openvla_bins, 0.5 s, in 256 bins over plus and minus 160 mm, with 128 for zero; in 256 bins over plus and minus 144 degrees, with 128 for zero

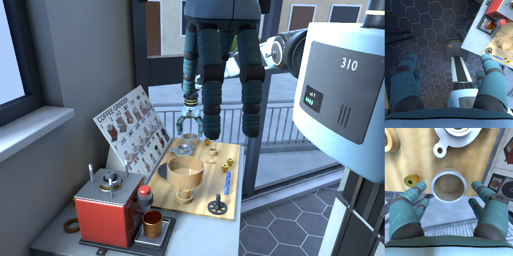R -9 17 1281, -3 91 41, -99 -7 9, 82, tips 18 -49 131, 19 49 131, -19 49 131, -19 -49 131. L 25 -31 308, -3 91 42, -17 -41 89, 112, tips 19 66 131, 19 -66 131, -19 -66 131, -19 66 131. Base. Camera 605, 3 -91 -42

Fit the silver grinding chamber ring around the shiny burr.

128 148 136 128 128 128 187 128 128 128 128 128 128 128 128 128 128 128 128 128 128 128 128 128 128 255 128 128 128 128 128 128 128 128 128 128 128 128 128 128 128
